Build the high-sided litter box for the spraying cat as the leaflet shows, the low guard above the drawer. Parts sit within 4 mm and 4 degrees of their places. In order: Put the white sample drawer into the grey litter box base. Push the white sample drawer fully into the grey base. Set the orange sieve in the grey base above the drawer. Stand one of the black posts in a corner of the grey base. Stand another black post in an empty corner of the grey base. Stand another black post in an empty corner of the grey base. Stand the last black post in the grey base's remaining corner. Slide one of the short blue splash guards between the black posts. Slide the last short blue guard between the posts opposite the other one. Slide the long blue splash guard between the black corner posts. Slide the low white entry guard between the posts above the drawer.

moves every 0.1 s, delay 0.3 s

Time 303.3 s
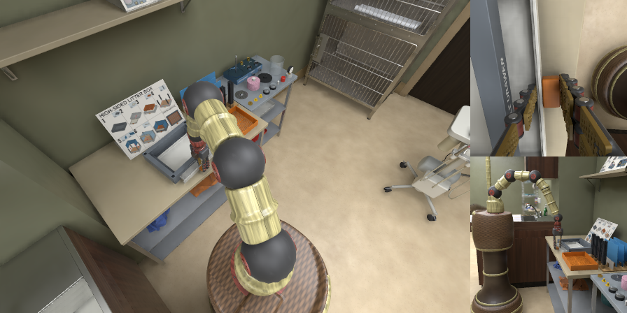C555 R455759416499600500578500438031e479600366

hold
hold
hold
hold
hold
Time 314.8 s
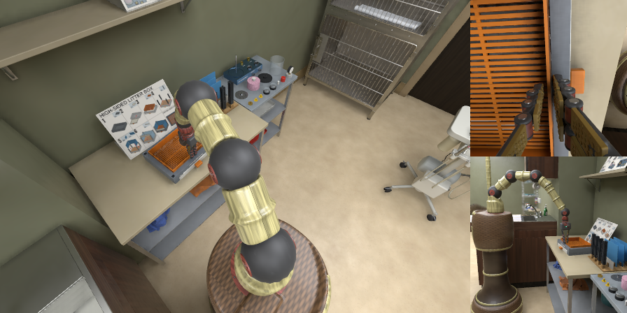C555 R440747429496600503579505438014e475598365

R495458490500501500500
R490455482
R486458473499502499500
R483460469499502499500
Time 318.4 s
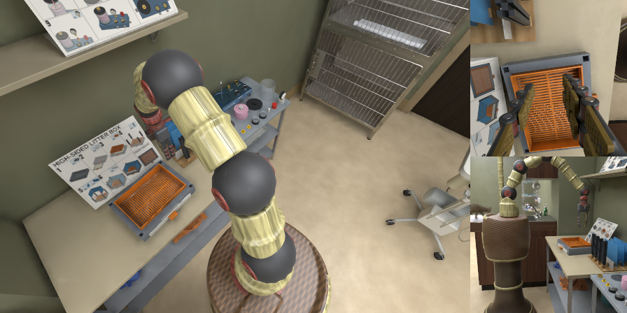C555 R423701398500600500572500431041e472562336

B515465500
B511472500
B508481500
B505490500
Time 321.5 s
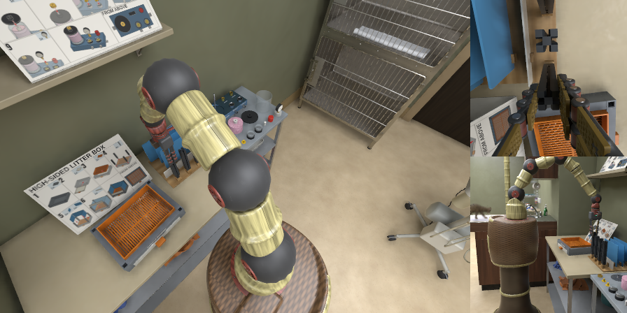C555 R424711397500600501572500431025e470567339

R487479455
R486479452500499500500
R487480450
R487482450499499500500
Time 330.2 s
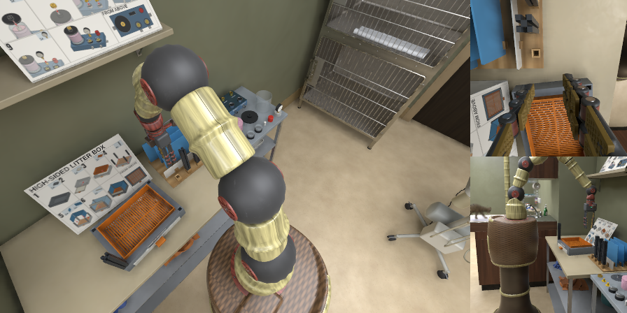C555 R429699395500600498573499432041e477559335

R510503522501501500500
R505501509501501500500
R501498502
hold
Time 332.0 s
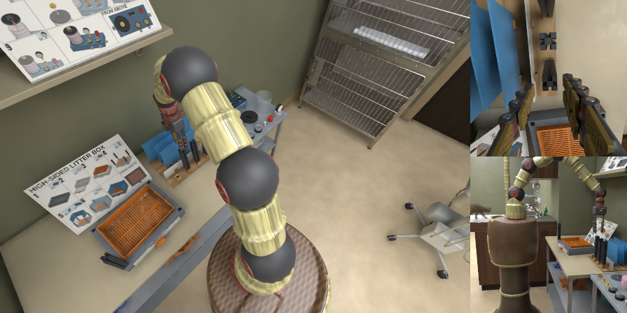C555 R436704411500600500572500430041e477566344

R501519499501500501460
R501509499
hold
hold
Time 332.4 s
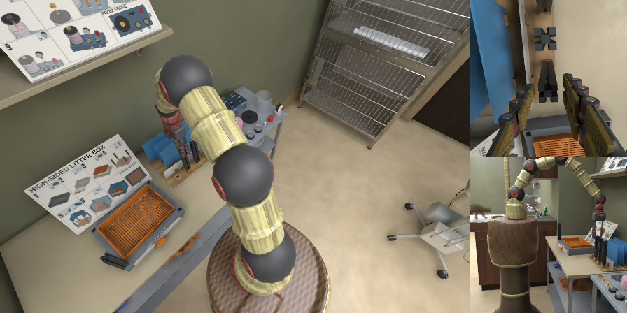C555 R436716410500600500572500431041e475572348

R500498498500500500465
hold
hold
hold
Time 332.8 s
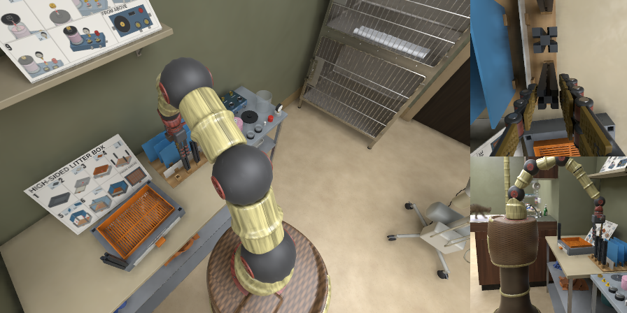C555 R436717410500600500572500431026e475572348

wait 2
R500497499
R500488499
R500479499
R497474496
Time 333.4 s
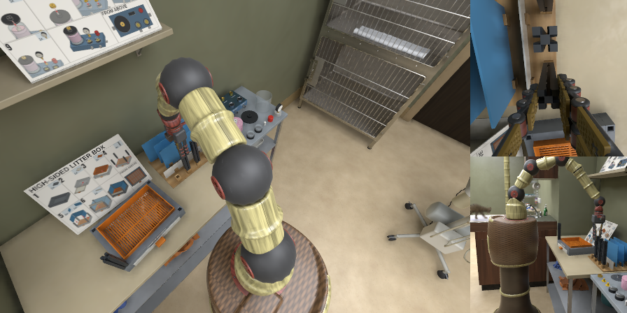C555 R436717410500600500572500431025e475572348

R492474491
R480477481
R470481473
R464483468
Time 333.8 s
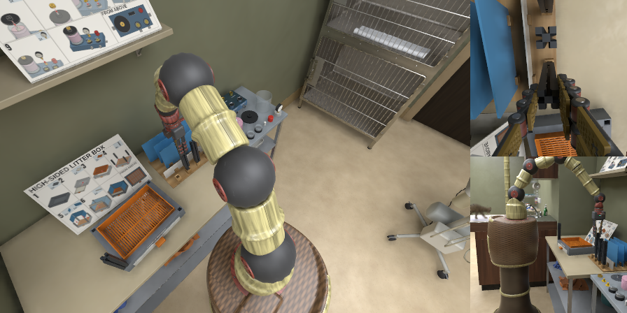C555 R434708409500600500572500431025e476567344

R461483465
R461484465
R462485465
R462485465
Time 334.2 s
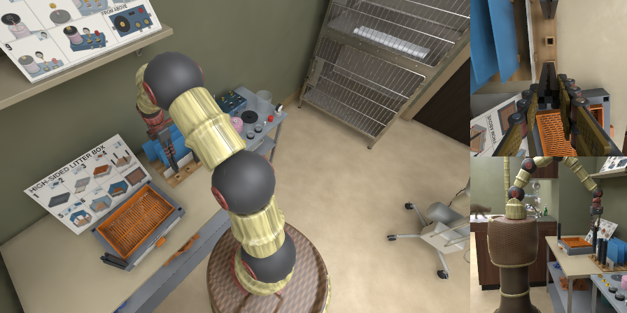C555 R417700395500600501572500431025e471563335

R462484465499499500500
R461485465
R461486465499499501500
R461487465
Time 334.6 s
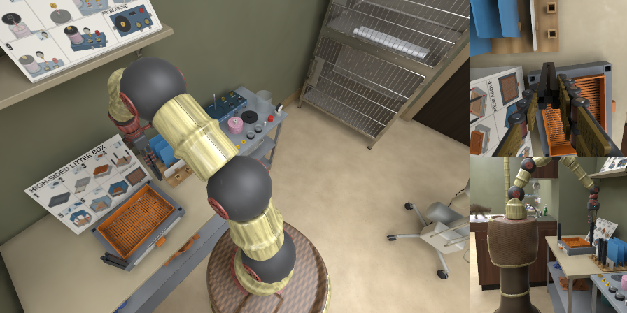C555 R403695382501600501572500431025e464560327

R462489466500498501500
R461491466500497501500
R461492465499496501500
R461493465499496501500
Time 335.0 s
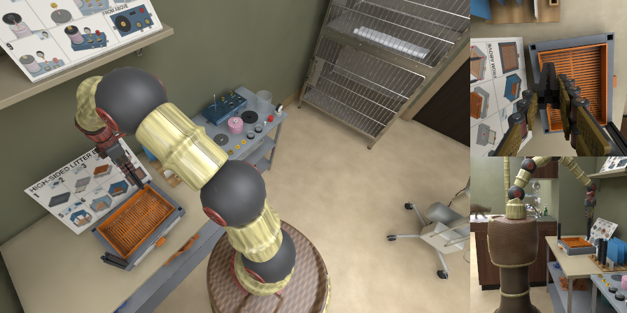C555 R385690367501600501574500432025e457560319

R462496464499497501500
R463499464500497501500
R464503464
R464508464
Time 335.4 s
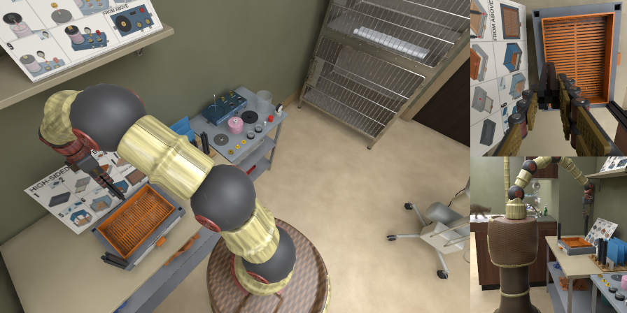C555 R368688352500600500577500436025e449564313

R464511464499499501500
R467514466
R471514470
R478511477
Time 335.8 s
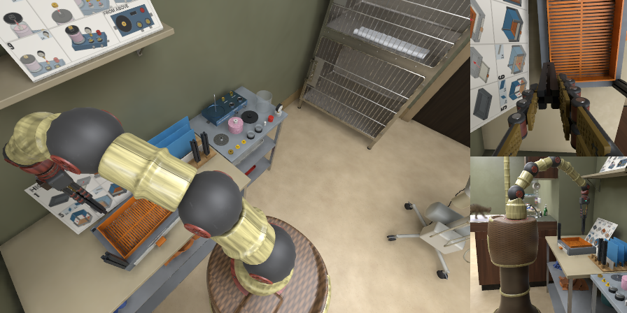C555 R350693335501600500578500438025e439571306

R486506484
R495502493
hold
R502497501
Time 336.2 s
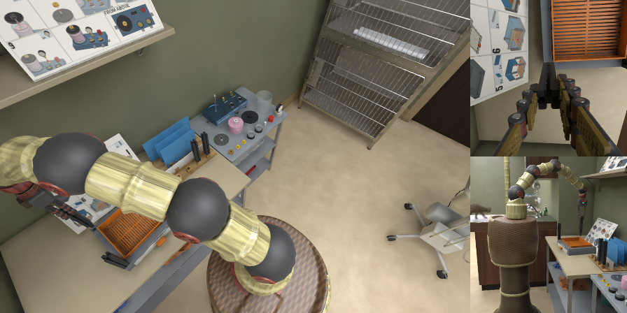C555 R342698327501600500579500438025e432579302

hold
hold
hold
R503498500
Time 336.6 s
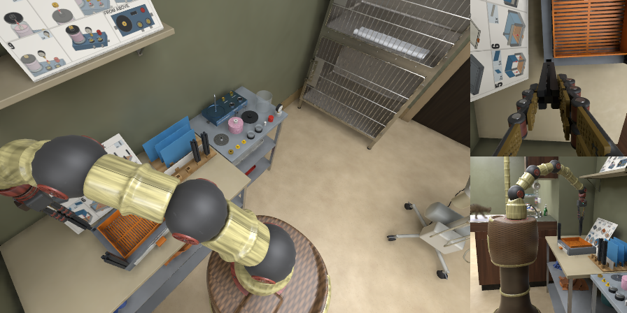C555 R341698326500600500578500438025e432579302

hold
R503497501
hold
hold
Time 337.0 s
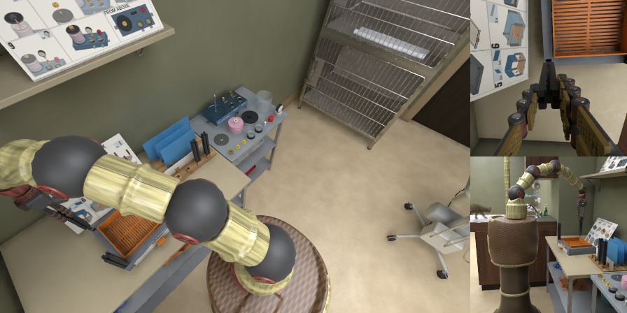C555 R341698326500600500579500438025e432579302

hold
R502504501
R502510501
R502512501
R501510501
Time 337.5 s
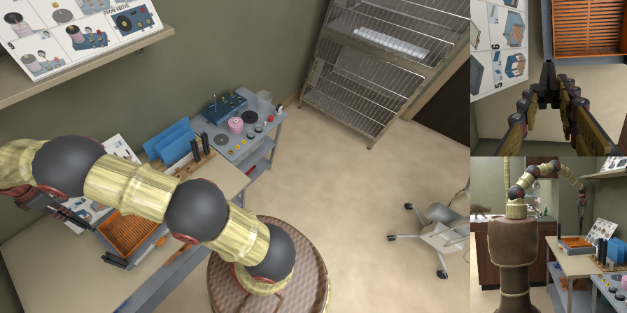C555 R341698326500600500578500438025e432580302

R502509501
R502509500
R502511500
R502514500
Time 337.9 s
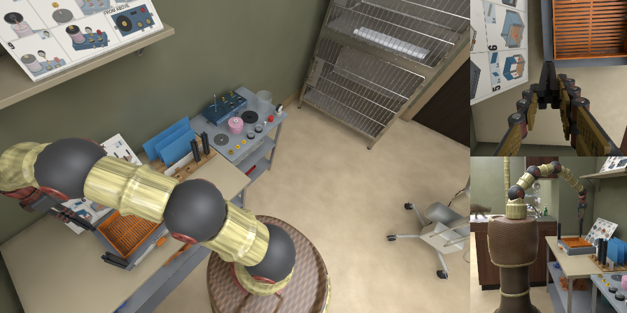C555 R341705327500600500579500438025e430583303

R502515500
R501512500
R501505500
R502500500
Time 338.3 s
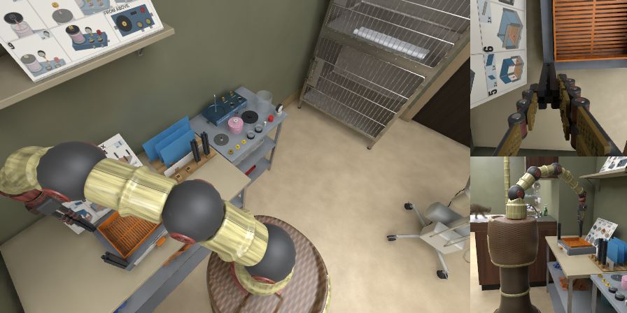C555 R341711327500600500579500438025e428586303

hold
hold
R501499500500500500515
R501500500
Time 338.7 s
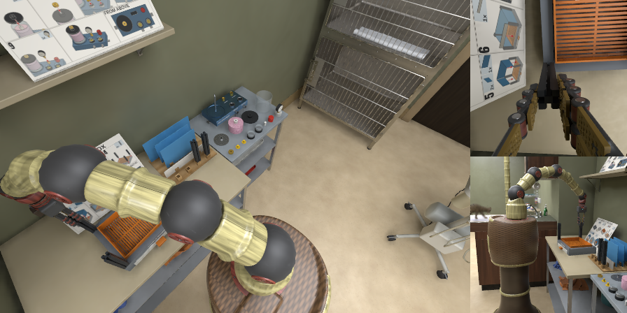C555 R341713327500600500579500438025e428587303

hold
hold
hold
hold
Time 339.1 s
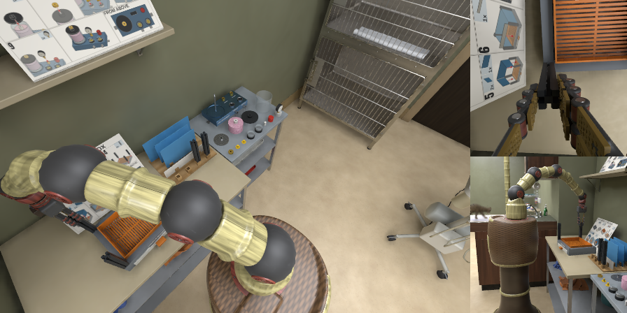C555 R341714327500600500579500438031e428588303

hold
R502496500
R502488500
R502478500
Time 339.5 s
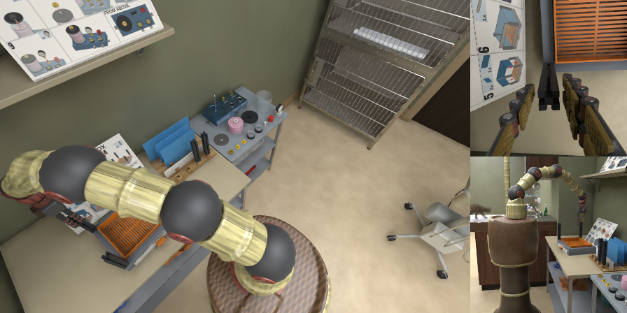C555 R341713327500600500579500438040e428588303

R504472502
R508473506
R519481516
R529488526
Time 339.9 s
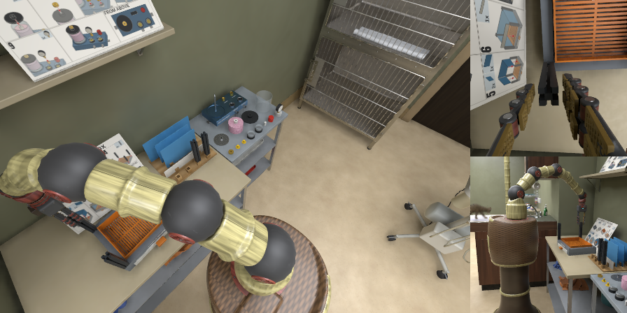C555 R341708327500600500579500438040e430583303

R538493534500501500500
R541494537
R543494537
R543495537
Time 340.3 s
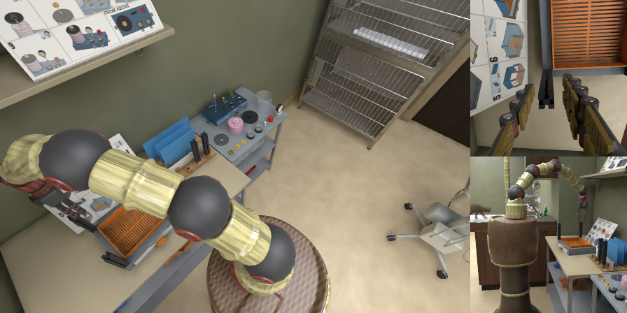C555 R350701335499600500578500438040e437575308

R542495537501501499500
R542496537
R542496537
R542496538500501500500
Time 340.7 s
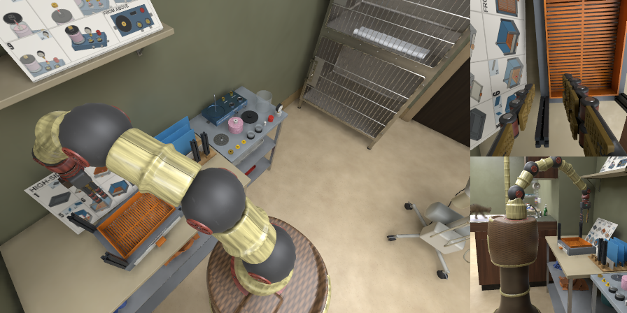C555 R367700351499600500578500437040e447568314

R542497538
R542498537500501499500
R542498537
R542499537501502499500
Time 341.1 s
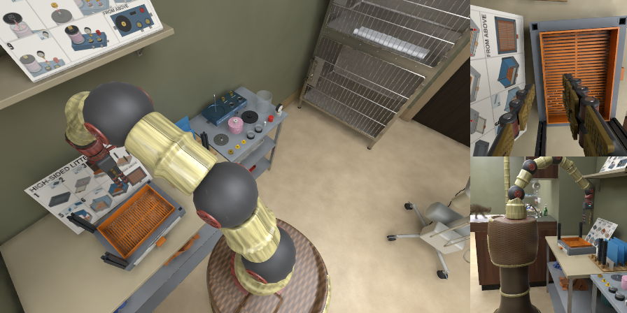C555 R385699367499600500577500436040e456564322

R543500537
R543501537501502500500
R543501537
R542500537500502499500
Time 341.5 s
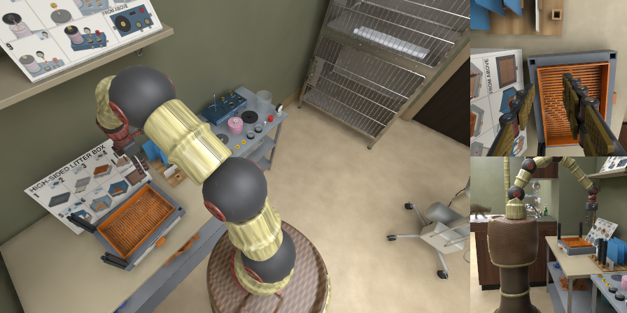C555 R402699382500600500576500435040e464562329

R542500537
R542500538501501500500
R542500537501501500500
R542500536501502499500
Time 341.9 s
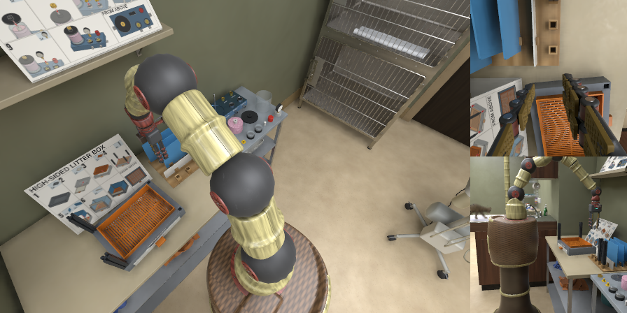C555 R422700400500600499574500433040e472563337

R540500534
R536500532501501500500
R528500524
R519499515500501499500
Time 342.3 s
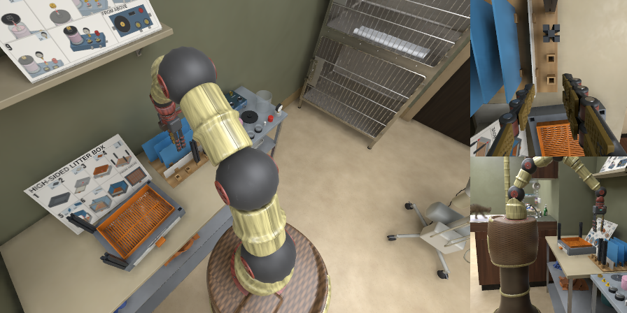C555 R440701416500600500573500431040e481565345

R509498507
hold
R499498498501500500500
hold
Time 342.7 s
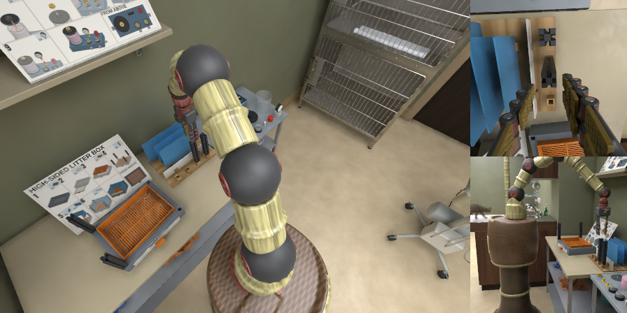C555 R448701423500600499572500431040e484567349

R500500498
R499508496
R498517495
R498524495
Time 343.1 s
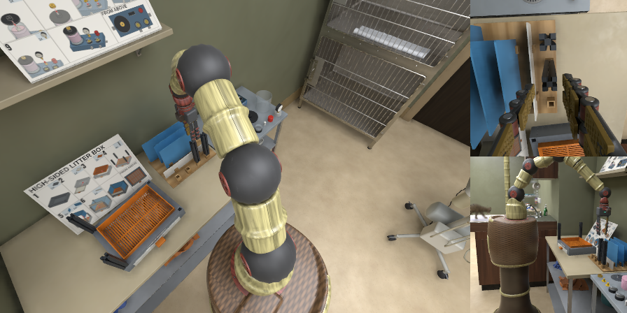C555 R448701424500600500572500431040e485567350

R499527497501500500460
R500525498
R500519498
R501509499500500500500
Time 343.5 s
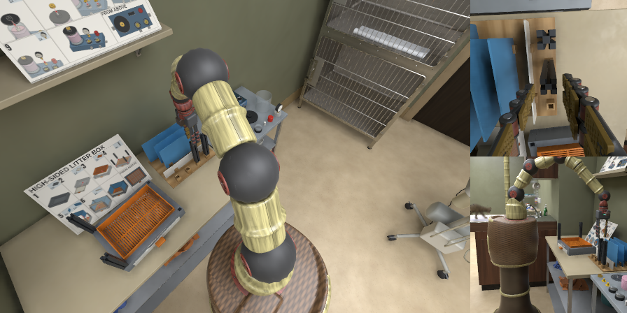C555 R447710423500600500572500431040e482572352

hold
R500497499
hold
hold
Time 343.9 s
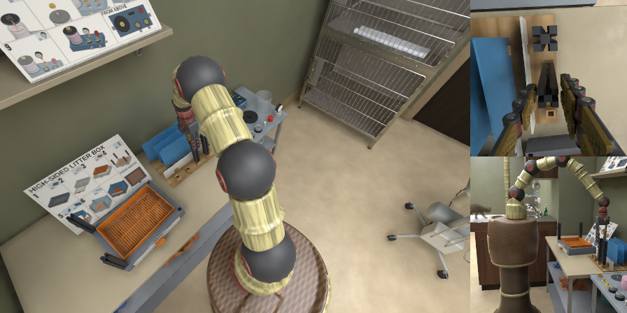C555 R448717422500600500572500431026e482575354

hold
hold
hold
hold
R500496499
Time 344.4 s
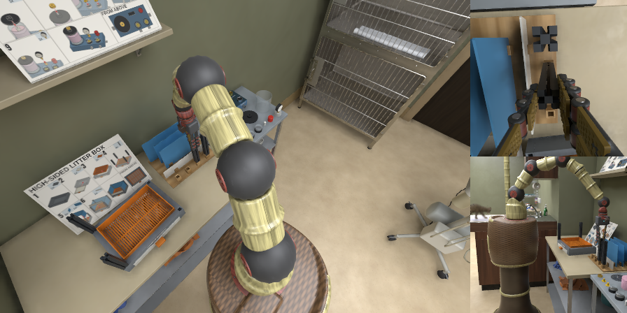C555 R448717422500600500572500431025e481575354

R500488499
R500479498
R500474494
R499475486
R496480472
R493485460500499500500
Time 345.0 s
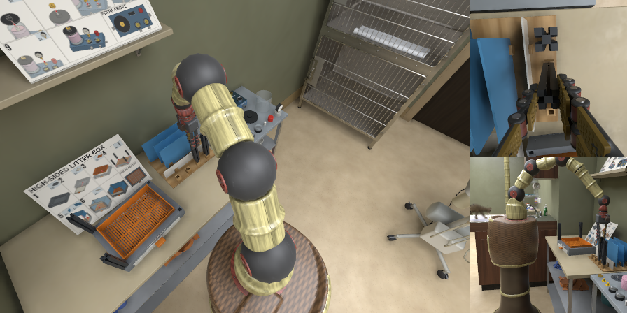C555 R448712422500600500572500431025e483571351

R491489451
R491489447499499500500
R491489446499499500500
R492490446499499500500
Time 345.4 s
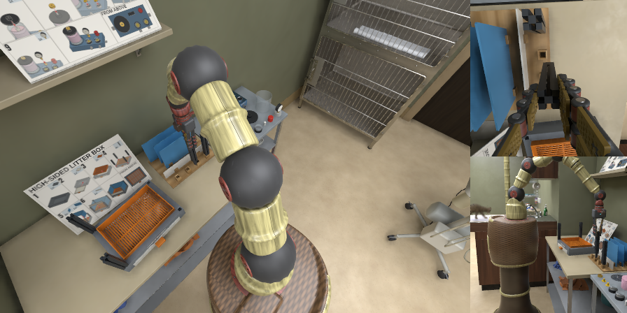C555 R445704407500600501573501431025e483562341

R492490446499498500500
R492491446
R491491446499498500500
R491492447499498500500
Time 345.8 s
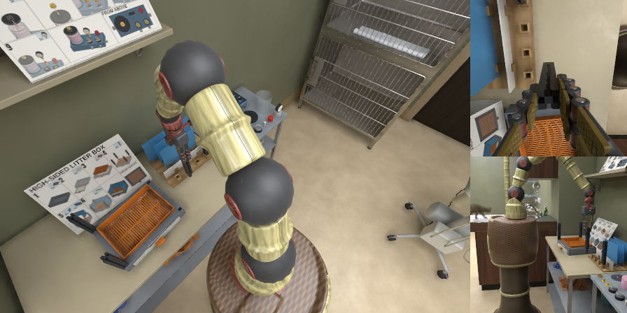C555 R441701387500600501574501432025e483553327

R491494449499497500500
R491497453499496500500
R492499464499496500500
R495500477
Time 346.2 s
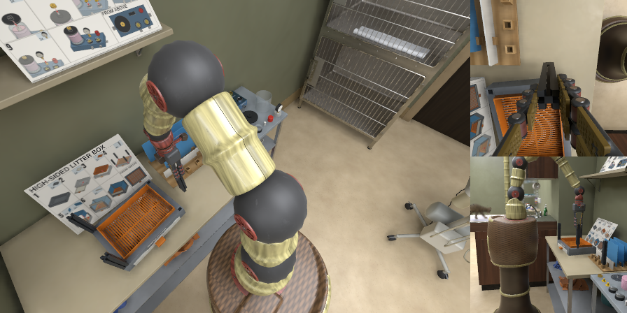C555 R437698365500600501576501434025e483547315

R498500489
hold
hold
hold
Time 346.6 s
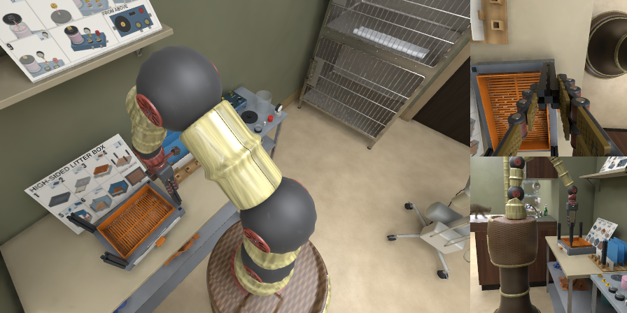C555 R434698352500600501578500438025e483546310

R501504499499499501500
R502510498
R502512499
R501510500
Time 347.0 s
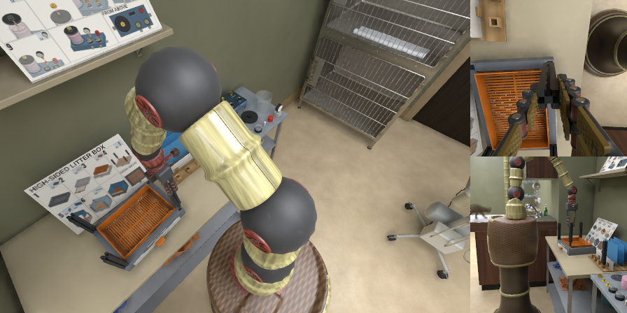C555 R434698351500600500578500438025e482546310

R501509500
R502509500
R502512500
R501515500
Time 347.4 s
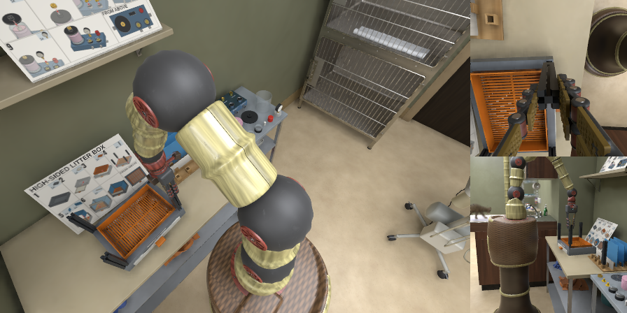C555 R434705351500600499579500438025e480549312

R501515500
R501513500
R502507500
hold
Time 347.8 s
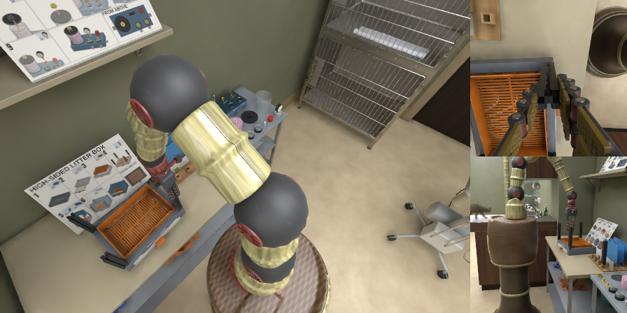C555 R434710351500600499579500438025e476553316

hold
R501499500500500500515
R501500500
hold
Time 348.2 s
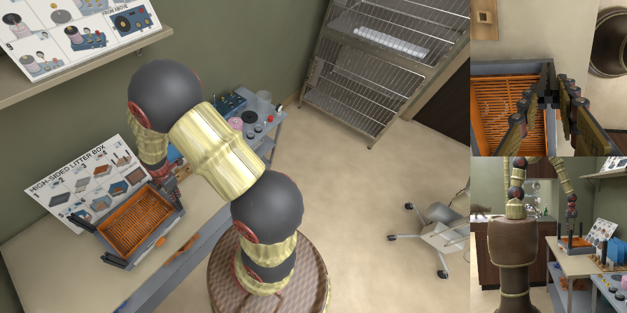C555 R434713351499600499579500439025e475554316

hold
hold
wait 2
R502499500
R502491500
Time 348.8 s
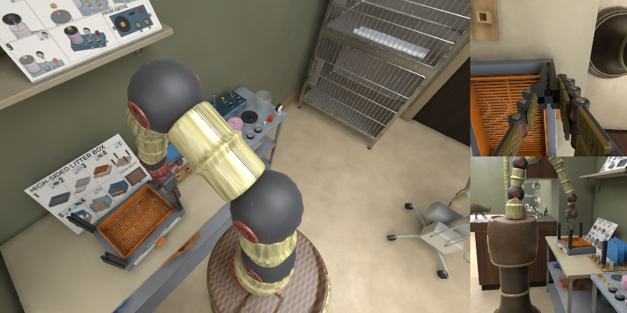C555 R434713351500600499579500439025e475554317

R501480500
R502472502
R504472506
R508477519
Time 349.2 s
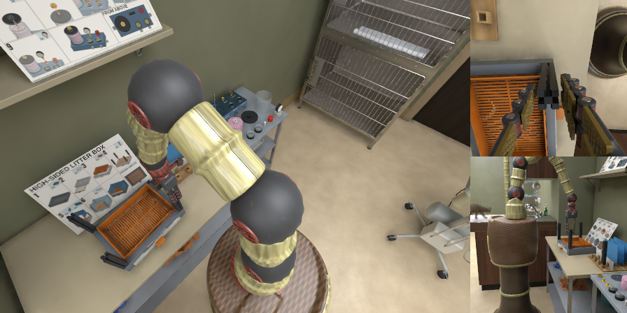C555 R434711351500600499579500439040e477552315

R511483532499500500500
R514486543
R516487548
R517488549
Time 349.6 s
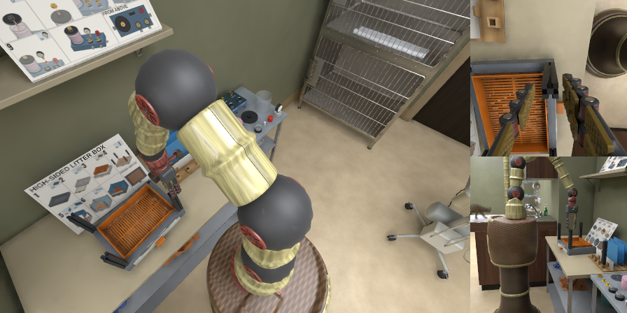C555 R436701357499600499579500439040e482548316

R517488549501501500500
R518490548
R517491549
R516493549501501499500
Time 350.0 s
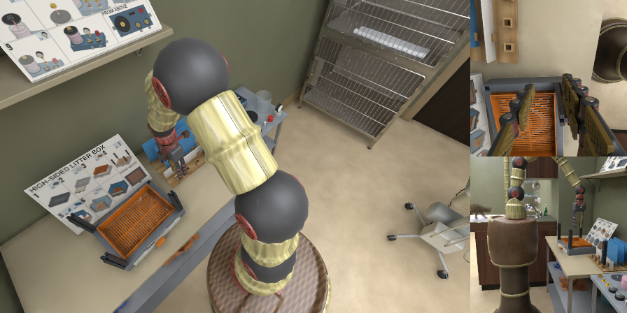C555 R443696379499600498579500438040e486549323

R516496550501502499500
R516499550
R516503549501502500500
R514507548502503500500
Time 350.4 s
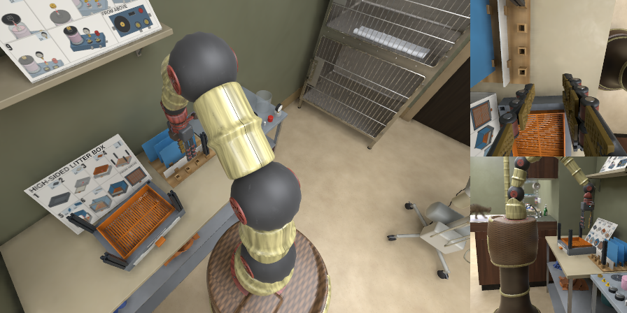C555 R449693398499600498578500437040e488553334

R514511546502503500500
R513512544502504499500
R511512540501504499500
R508509530501503500500
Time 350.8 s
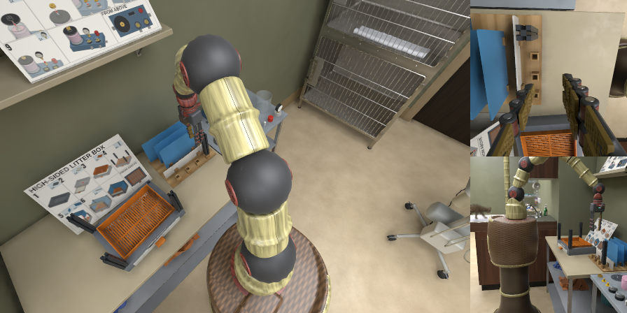C555 R456697421499600499575500434040e490562347

R505505520502502500500
R502501508
hold
R500498498
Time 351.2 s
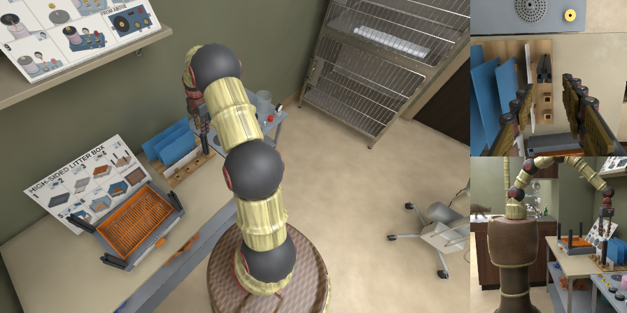C555 R460701435500600499572499431040e490570355

hold
hold
hold
R499498498
